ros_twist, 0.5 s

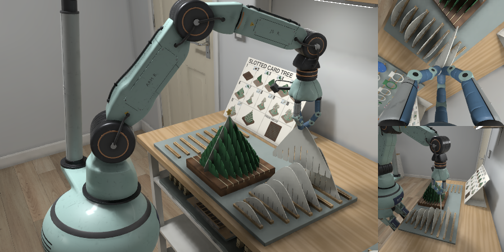R 522 -164 255, 0 0 -100, 97 25 0, 0, tips 0 -9 147, 6 5 146, -7 5 145. Base. Camera -313 -957 797, 43 79 -43, 86 -50 -5

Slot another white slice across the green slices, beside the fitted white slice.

twist: {linear: {x: -0.057, y: 0.087, z: 0.124}, angular: {x: -0.01, y: 0.02, z: 0.73}}
gripper: {position: 0.000}
thumb: {thumb_x: 0.000, thumb_y: 0.000, thumb_z: 0.000}
index: {index_x: 0.000, index_y: 0.000, index_z: 0.000}
middle: {middle_x: 0.000, middle_y: 0.000, middle_z: 0.000}
cmd_vel: {linear: {x: 0.000, y: 0.000}, angular: {z: 0.000}}
